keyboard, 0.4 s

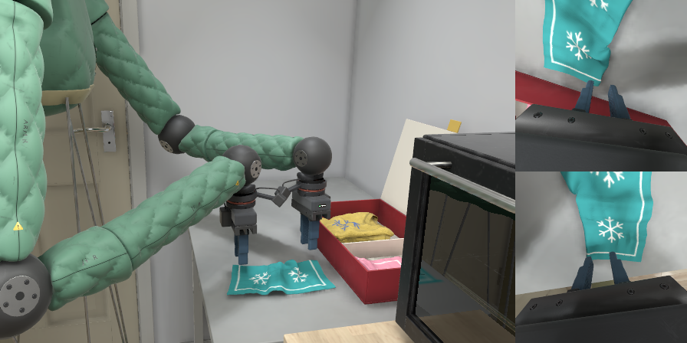R -30 451 946, 1 100 2, 23 2 -97, 31. L 129 446 1013, 0 100 -3, -35 3 93, 28. Base. Camera 506, 0 26 97, 100 -1 0

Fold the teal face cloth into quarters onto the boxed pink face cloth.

R> a2 f9 w19 k1 e8 j1 L> d4 f13 s4 i1 e7
